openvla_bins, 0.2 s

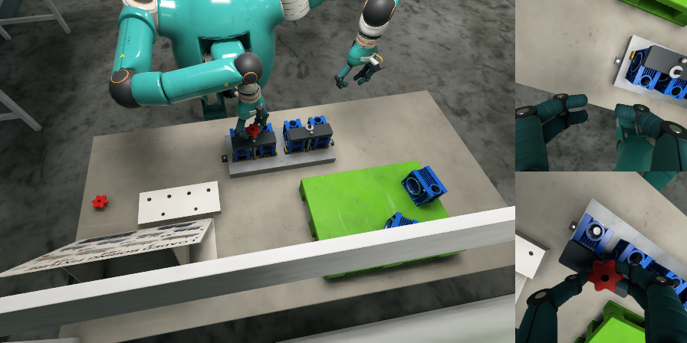R -19 -128 833, 1 50 87, 70 -62 35, 33, tips 0 -24 145, 12 25 146, -12 25 146. L 301 -281 852, 1 50 86, -91 37 -20, 33, tips 0 26 129, 12 -25 131, -12 -24 130. Base. Camera 822, -1 -50 -87

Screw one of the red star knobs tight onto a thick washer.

128 127 128 129 162 187 36 128 128 128 128 128 128 128 128 128 128 128 128 128 128 128 67 128 128 128 128 128 128 128 128 128 128 128 128
